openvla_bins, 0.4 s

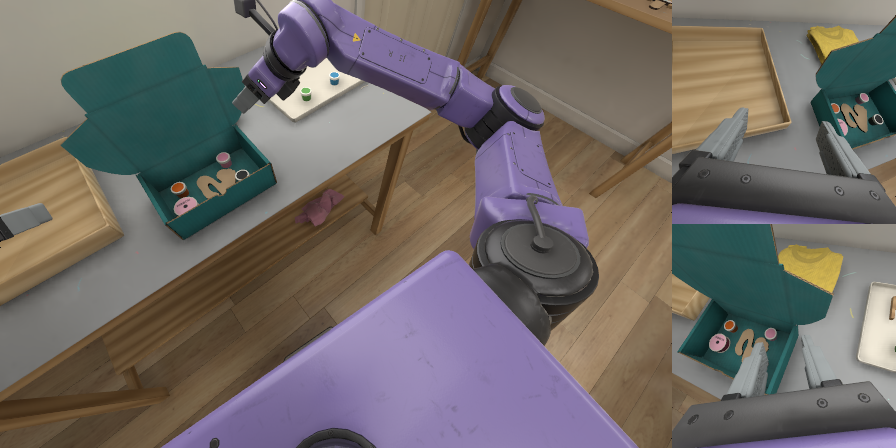R -173 -253 543, -66 11 74, 36 -82 45, 44. L -497 -1 412, -16 -33 93, 96 -28 7, 86. Base. Camera 554, 0 -47 -88

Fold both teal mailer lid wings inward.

118 108 137 131 120 131 246 158 67 147 128 127 148 233 128 128 128
